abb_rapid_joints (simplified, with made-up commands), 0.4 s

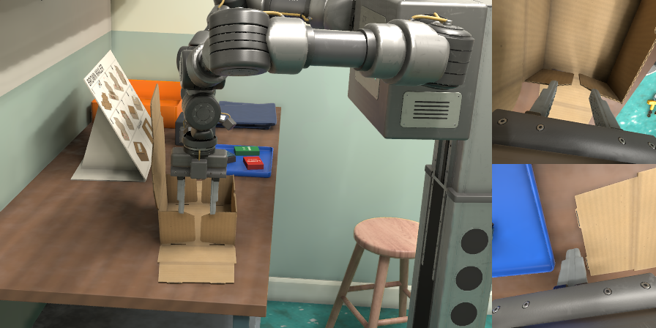R joints 93 34 -124 103 -58 -4 -21, 488 -275 26, 1 0 -100, 3 100 0, 0. L joints 96 18 -113 103 -67 0 83, 493 136 87, 2 -1 -100, -100 2 -2, 53. Torso joints 746. Base. Camera 521 1539 653, -8 -94 -32, -100 8 4
T_ROB_R: MoveAbsJ [93.4,34.1,-123.7,103.1,-58.2,-4.1,-21.3], v10, fine, tool0;
T_ROB_R: g_MoveTo 0.0;
T_ROB_L: MoveAbsJ [96.1,18.0,-113.3,103.2,-67.3,0.0,83.0], v10, fine, tool0;
T_ROB_L: g_MoveTo 53.0;
Set_torso [745.6];
Set_base [0.0,0.0,0.0];

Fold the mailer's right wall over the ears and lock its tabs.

T_ROB_R: MoveAbsJ [91.6,33.2,-123.8,101.5,-57.4,-4.7,-21.8], v40, fine, tool0;
T_ROB_L: MoveAbsJ [94.3,17.4,-114.4,100.5,-66.7,0.3,81.1], v30, fine, tool0;
T_ROB_L: g_MoveTo 54.6;
Set_torso [744.4];
Set_base [-0.1,0.0,0.0];
